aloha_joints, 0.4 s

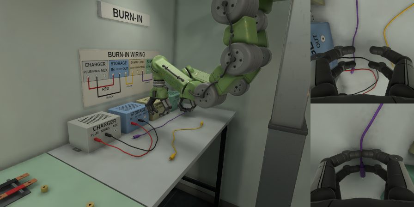R joints 2 -16 31 90 130 135 116, 418 -209 27, 0 1 -100, 98 21 0, 0, tips 18 -7 129, 18 5 130, -18 11 129, -18 -12 129. L joints -14 -15 41 89 116 152 132, 426 108 87, 0 0 -100, -100 -3 0, 27, tips 19 22 131, 18 -22 130, -18 -22 131, -18 22 130. Torso joints 807. Base. Camera -92 898 397, 55 -80 -25, -82 -57 1
[-0.251, -0.257, 0.709, 1.547, 2.031, 2.659, 2.312, 0.21, 0.019, 0.022, 0.131, 0.018, -0.022, 0.130, -0.018, -0.022, 0.131, -0.018, 0.022, 0.130, 0.036, -0.276, 0.548, 1.579, 2.272, 2.350, 2.026, 0.00, 0.018, -0.007, 0.129, 0.018, 0.005, 0.130, -0.018, 0.011, 0.129, -0.018, -0.012, 0.129, 0.807, 0.000, 0.000, 0.000]

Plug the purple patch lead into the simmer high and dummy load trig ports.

[-0.378, -0.150, 0.628, 1.512, 2.054, 2.632, 2.428, 0.21, 0.018, 0.021, 0.131, 0.018, -0.022, 0.130, -0.018, -0.022, 0.130, -0.018, 0.023, 0.131, 0.286, -0.358, 0.579, 1.631, 2.264, 2.354, 1.847, 0.00, 0.018, 0.006, 0.119, 0.018, -0.017, 0.112, -0.018, -0.009, 0.115, -0.018, 0.008, 0.116, 0.807, 0.000, 0.000, 0.000]
